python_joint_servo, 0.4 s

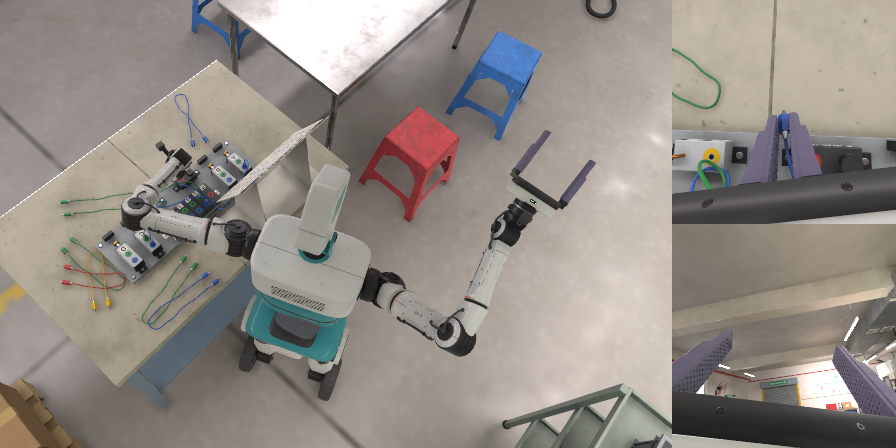R joints 38 144 -17 104 -15 -25 -14, 382 -535 861, 74 -25 63, -13 -96 -23, 128. L joints 71 101 -92 104 61 -67 -89, 318 660 62, 10 42 -90, 97 -23 0, 14. Torso joints 388. Base. Camera -581 -115 1995, 44 5 -90, 31 -94 10
right.servo_j([0.667, 2.516, -0.303, 1.809, -0.270, -0.430, -0.244])
right.gripper.move(0.128)
left.servo_j([1.235, 1.760, -1.606, 1.817, 1.063, -1.169, -1.554])
left.gripper.move(0.014)
torso.move(0.388)
base.move(0.000, 0.000, 0.000)

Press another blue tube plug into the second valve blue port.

right.servo_j([0.668, 2.515, -0.303, 1.809, -0.271, -0.430, -0.244])
left.servo_j([1.369, 1.906, -1.387, 1.808, 1.477, -1.520, -1.758])
left.gripper.move(0.000)
